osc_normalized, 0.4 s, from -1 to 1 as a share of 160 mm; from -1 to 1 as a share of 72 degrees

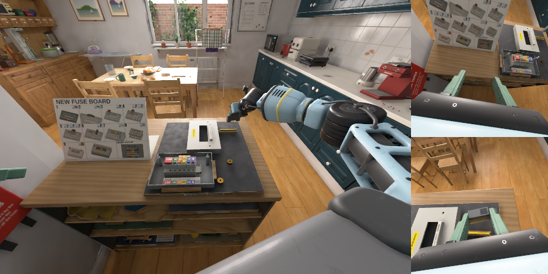R 747 -416 137, 71 -8 -70, -11 -99 0, 44. L 453 307 301, 61 -28 -74, -42 -91 0, 62. Base. Head -20 40. Camera 157 -29 532, 72 -26 -64, -33 -94 0

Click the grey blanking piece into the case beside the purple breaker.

[-0.325, 0.394, 0.232, 0.000, -0.002, 0.247, 0.38, 0.000, 0.000, 0.000, 0.000, 0.000, 0.000, -0.13, 0.000, 0.000, 0.000, 0.000, 0.000]
